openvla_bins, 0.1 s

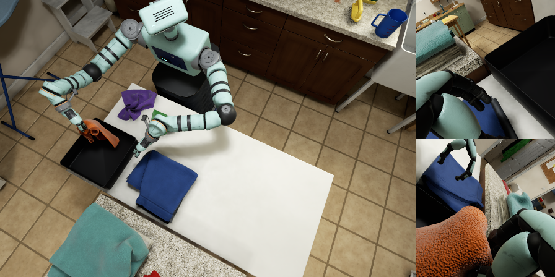R -574 -46 1087, 1 55 84, 66 62 -42, 6, tips 9 20 104, 18 38 104, 3 39 106. L -325 46 1132, -32 21 92, 52 -77 36, 46, tips 13 -10 104, 18 -69 105, 3 -69 105. Base. Camera 2014, 1 -37 -93

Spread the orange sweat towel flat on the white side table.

131 124 117 129 131 129 0 128 128 128 128 128 128 128 128 128 128 128 128 128 128 128 147 128 128 128 128 128 128 128 128 128 128 128 128
